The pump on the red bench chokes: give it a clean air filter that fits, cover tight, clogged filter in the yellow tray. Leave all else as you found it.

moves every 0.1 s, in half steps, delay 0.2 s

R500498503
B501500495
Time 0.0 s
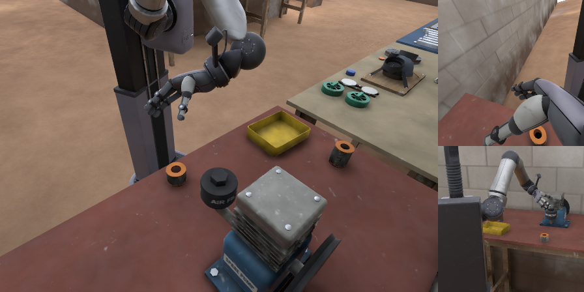C541 R476573355454547424425526561080t513490603i518589604m503590605r489590602e475506418

B502501483
B504502467
B507503452
B509504441
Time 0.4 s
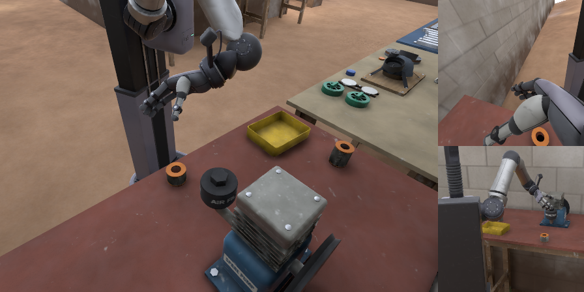C541 R470573353451547427428526565080t513490603i518589604m503590605r489590602e472506417

B510504433
B510504430
B509504431
B508504438
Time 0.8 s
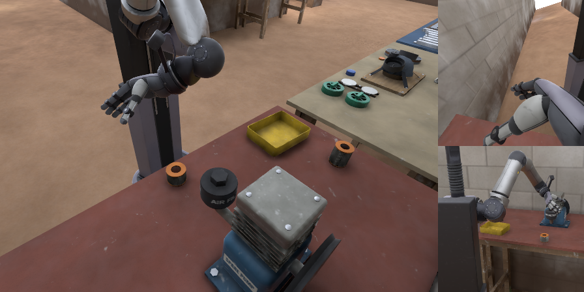C541 R446573351438547438442526577080t513490603i518589604m503590605r489590602e460506413

B507503448
B506503462
B503502478
hold
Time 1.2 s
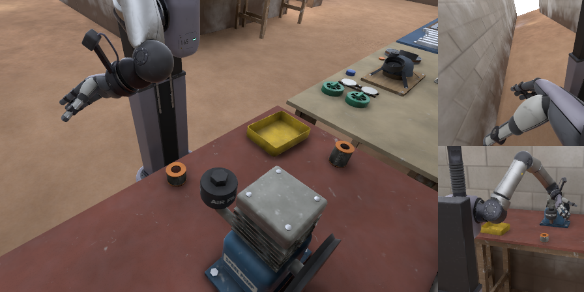C541 R426573353429547448455526585080t513490603i518589604m503590605r489590602e450506412

hold
hold
hold
hold
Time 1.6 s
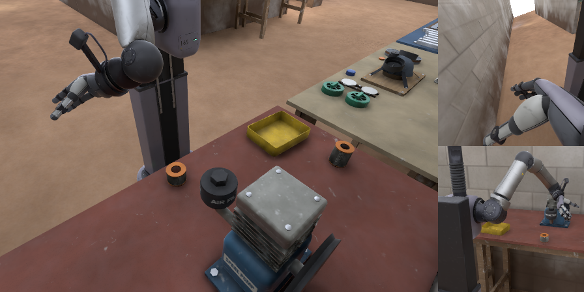C541 R425573354428547449456526586080t513490603i518589604m503590605r489590602e449506412

R504500501503498500500
R511504499510490497500
R524512496521480493500
R537520491533466490500e485506490
R555528487547450489500e478510486
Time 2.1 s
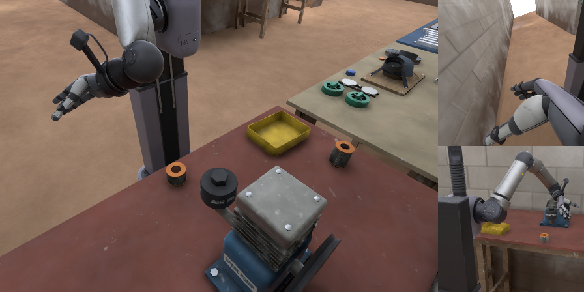C541 R426573353430549448454524586080t513490603i518589604m503590605r489590602e449506412

R572532485559436486500e471512482
R588532485569422483500e469514481
R604528487575412482500e465516480
R614520490576400484500e460518479
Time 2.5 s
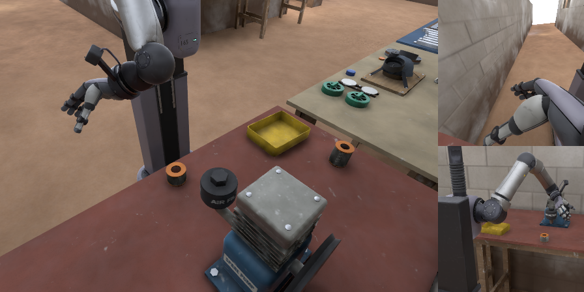C541 R435578351447567447433507574080t513490603i518589604m503590605r489590602e445508410

R621508495575392485500e456520478
R624496500572386485500e452522480
R622480504567382489500e452522480
R613464507559382493500e451524482
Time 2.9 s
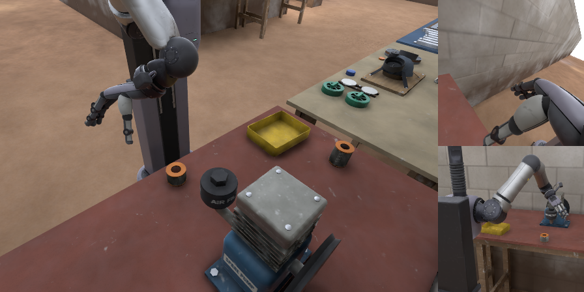C541 R454583350480590461405491529080t513490603i518589604m503590605r489590602e439511406

R602448509548386497500e451524485
R587438509538392500500e453524486
R571430510529400502500e457522490
R554430509520412503500e459522491
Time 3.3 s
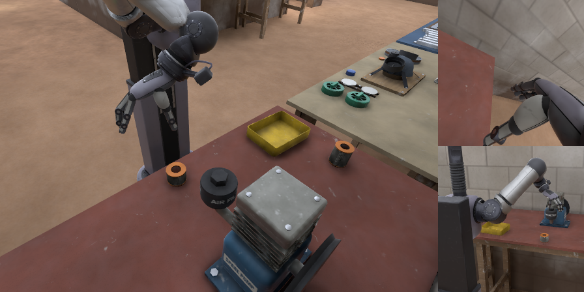C541 R472578351500599486406495465080t513490603i518589604m503590605r489590602e432515404

R539434508513424505500e464520494
R528442507506438505500e469516494
R519452505503454505500e477512497
R512466504502470504500e484510498
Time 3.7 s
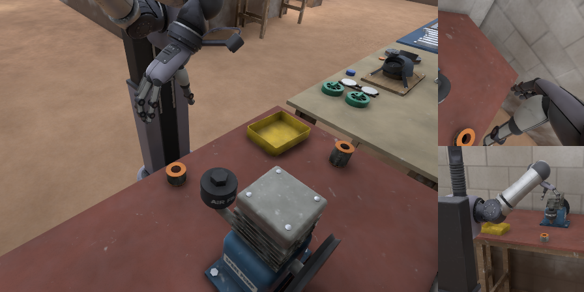C541 R481567353502600499433500426080t513490603i518589604m503590605r489590602e426518402

R506480502502482501500
R503490502
hold
hold
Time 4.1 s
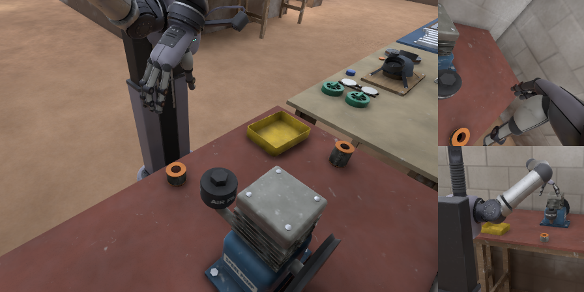C541 R482562353500600500447500415080t513490603i518589604m503590605r489590602e424519402

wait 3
R500498503
hold
hold
R520504485
R540512462
R567522431499502502500
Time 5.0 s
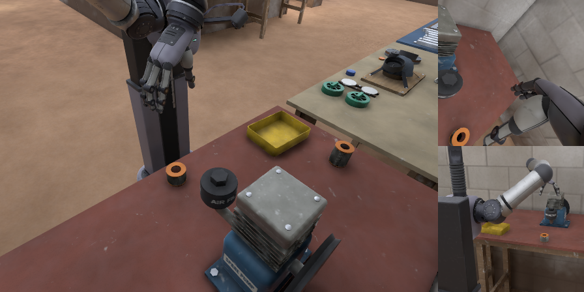C541 R482562353500600500447500415080t513490603i518589604m503590605r489590602e425519402

R587534408
R594552403
R587570411
R563580435
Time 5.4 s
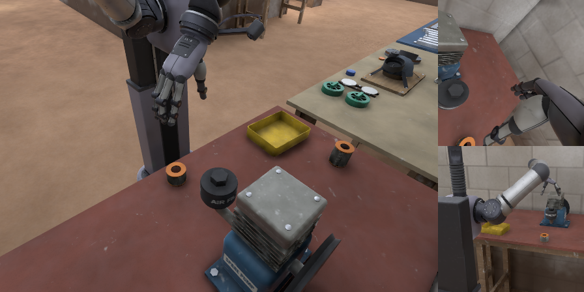C541 R492566342499600501446500416080t513490603i518589604m503590605r489590602e441521399

R539580460
R519558482
hold
hold
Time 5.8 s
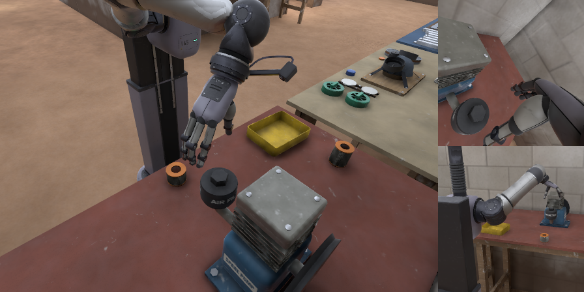C541 R502578332499600501446500416080t513490603i518589604m503590605r489590602e453528396

hold
hold
hold
R505518504
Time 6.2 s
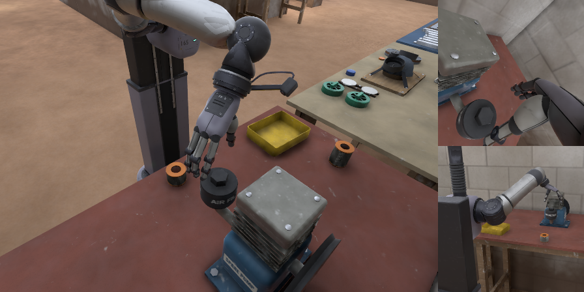C541 R503580332500600500447500415080t513490603i518589604m503590605r489590602e453529396

R508540506
R512562507500498500500
R515572507
R512568507
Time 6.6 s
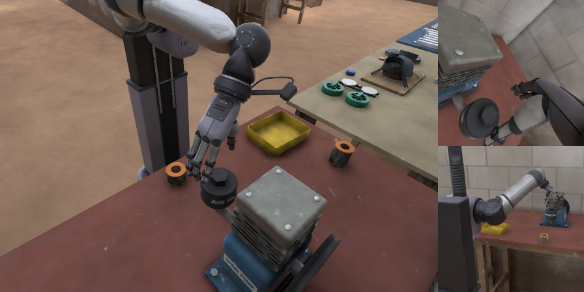C541 R504585332500600500447500415080t513490603i518589604m503590605r489590602e454531395

R509562507
R506548505
R502538504
R500522503
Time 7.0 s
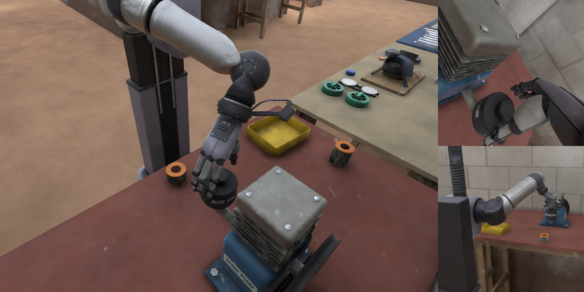C541 R505596332500600500447500415080t513490603i518589604m503590605r489590602e456535394

hold
R500502503
hold
hold
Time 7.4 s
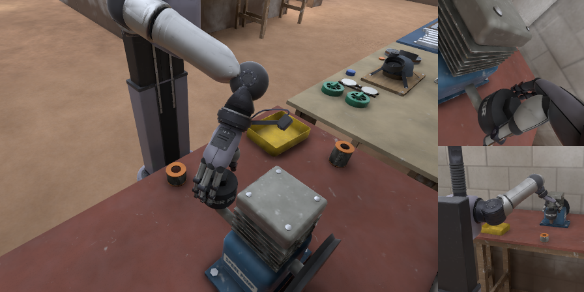C541 R505599332500600500447500415080t513490603i518589604m503590605r489590602e456536394

hold
Rt500505501i500495501m500495500r500495500
hold
R500498503500498500500i500494501m500495500r500495500
Rt500506500i500495500m500495500r500495500
R500498503500496500500t500506500i500495500m500495500r500495500
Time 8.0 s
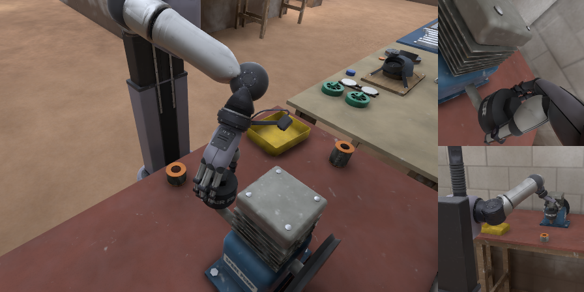C541 R505599332500600500447500415077t513494604i518583605m503585605r490585602e456536394

Rt500505500i500501500m500495500r500495500
Rt500508501i500496501m500498500r500495500
R500496503500496500500t501526500i500485501m500493500
R500496503500488500500t502542495i499475500m500487500
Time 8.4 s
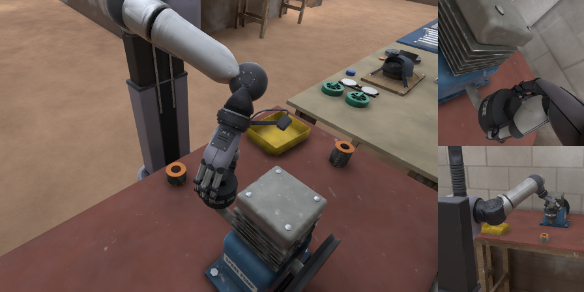C541 R505599332500600500449500414071t513498604i518582605m503582605r490579602e456536394

R500496503500478500500t502547491i499472499m500484499r500493500
R499496504498466499500t502547490m501484499
R499498504498454499500t500547489i500472498r501493500
R502498504498448499500t497547489r501493500
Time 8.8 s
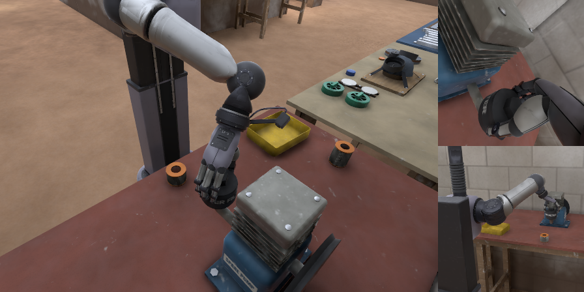C541 R505599333500600500457500410066t517501605i517580606m502581605r489577602e453535394

R502498504500444500500
R502498504500448500500
R502496504500454500500t494547489r502493500
R502498504500468500500
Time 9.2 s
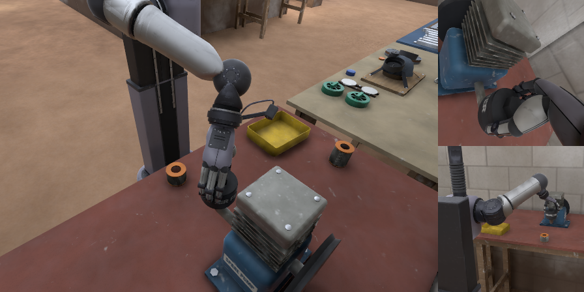C541 R505599333500600500483500402066t517501605i517580605m502581605r489576602e446534393

hold
hold
hold
hold
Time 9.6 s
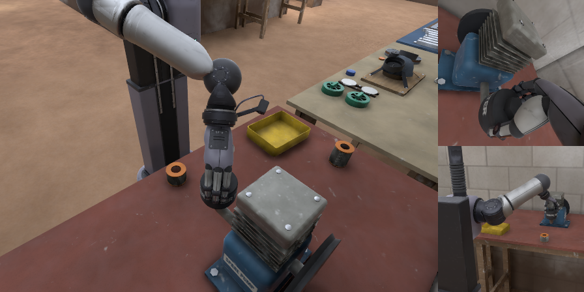C541 R506599333500600500496500400067t512501605i518579605m503581605r490577602e442534392

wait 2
Rt500536495i499480500m501488500r501494500
R499496502t499513500i500493500m500496500r500498500
R499494502t500499500i500501500m500501500r500501500
R499490502497502500500t500498500i500502500m500502500r500502500
R499476504488512503500t500498500i500503500m500503500r500503500
R501462506477526507500t500498500i500504500m500504500r500505500
R496452502460546512500t500493499i500507499m500506500r500510500
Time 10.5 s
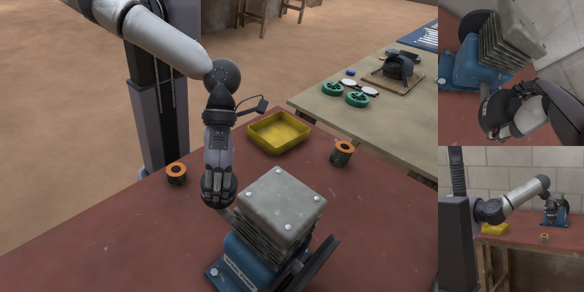C541 R505599333500600500496500400072t512497604i519582605m503583605r490579602e442533393

R492446494448562515500i499505499m500505500
R489452489445564515500t501495499i499503499
R488466486449558513500r500502500
R490496490464540510500
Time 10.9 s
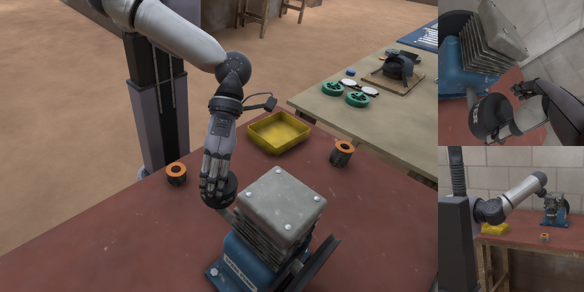C541 R504592332491598480473479406080t512490603i518588604m503589605r490589602e451529396

R492518497478524506500
R487524507
R478514516
R459512511
